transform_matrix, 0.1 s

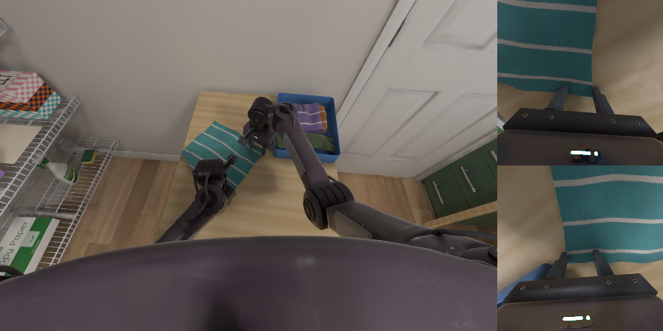R 561 -58 774, 0 0 -100, 61 79 0, 49. L 362 82 774, 3 -1 -100, -64 -77 -1, 48. Base. Camera 118 -2 1434, 49 -2 -87, -4 -100 0
right matrix: -0.795 0.607 0.002 0.561 0.607 0.795 -0.001 -0.058 -0.003 0.001 -1.000 0.774; gripper: 0.049
left matrix: 0.766 -0.642 0.033 0.362 -0.642 -0.766 -0.011 0.082 0.032 -0.013 -0.999 0.774; gripper: 0.048
base: 0.000 0.000 0.000

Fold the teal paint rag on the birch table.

right matrix: -0.795 0.607 -0.001 0.561 0.607 0.795 -0.001 -0.058 0.000 -0.001 -1.000 0.771; gripper: 0.046
left matrix: 0.766 -0.641 0.040 0.362 -0.642 -0.767 -0.003 0.082 0.033 -0.023 -0.999 0.767; gripper: 0.045
